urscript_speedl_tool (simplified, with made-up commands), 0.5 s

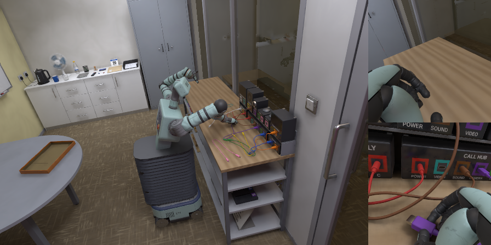R 272 1004 1661, 22 81 54, 93 0 -38, 4, tips 16 27 91, 15 50 92, 6 36 59. L 33 771 2103, 52 85 3, 7 0 -100, 15, tips 14 -20 91, 14 -59 92, 6 -36 62. Base. Camera 1013, -7 49 87, 99 13 0

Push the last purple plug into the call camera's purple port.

right: speedl(in_tool([0.022, -0.054, -0.080, 0.00, 0.00, 0.00]), a=5)
right: rq_move(255)
right: set_thumb([-0.005, -0.020, 0.023])
right: set_index([-0.006, 0.012, 0.025])
right: set_middle([0.000, 0.000, -0.006])
left: speedl(in_tool([0.000, 0.000, 0.000, 0.00, 0.00, 0.00]), a=5)
left: rq_move(208)
left: set_thumb([0.000, 0.000, 0.000])
left: set_index([0.000, 0.000, 0.000])
left: set_middle([0.000, 0.000, 0.000])
set_base([0.000, 0.000, 0.000])
